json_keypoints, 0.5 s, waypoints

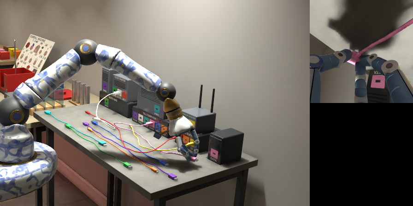R 583 -376 41, 21 -44 -88, 91 42 1, 8, tips 0 -25 145, 3 2 145, -6 2 147. Base. Camera -424 -1419 653, 59 75 -28, 80 -60 6
{"arm": {"points": [557.5, -323.9, 146.3, 570.0, -382.0, 41.2, 595.1, -370.4, 41.3], "thumb": [0.0, -25.3, 144.9], "index": [3.0, 2.4, 145.0], "middle": [-6.1, 1.8, 147.0]}, "base": [0.0, 0.0, 0.000]}

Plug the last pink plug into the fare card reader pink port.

{"arm": {"points": [542.0, -342.8, 164.2, 568.1, -400.9, 59.2, 603.5, -363.3, 59.9], "thumb": [0.0, 2.6, 130.0], "index": [-29.8, -17.6, 111.2], "middle": [30.9, -18.2, 109.0]}, "base": [-0.1, 0.0, 0.000]}
